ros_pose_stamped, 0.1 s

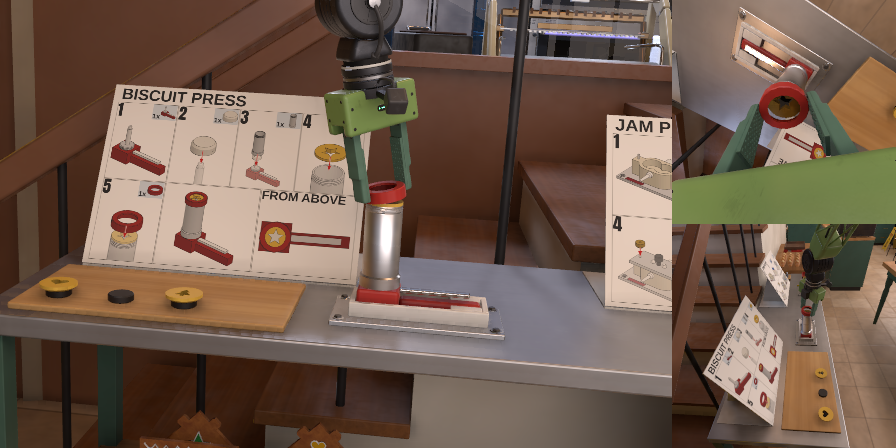R 989 -48 169, 21 -1 -98, -96 -21 -20, 57. Base. Camera 501 -1031 373, 39 90 -22, 92 -38 5
pose: {position: {x: 0.9891, y: -0.0480, z: 0.1691}, orientation: {x: -0.774, y: 0.624, z: -0.085, w: 0.061}}
gripper: {position: 0.0568}
base: {forward: 0.0000, left: 0.0000, turn_left: 0.000}

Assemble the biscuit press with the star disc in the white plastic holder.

pose: {position: {x: 0.9927, y: -0.0484, z: 0.1668}, orientation: {x: -0.775, y: 0.625, z: -0.079, w: 0.057}}
gripper: {position: 0.0453}
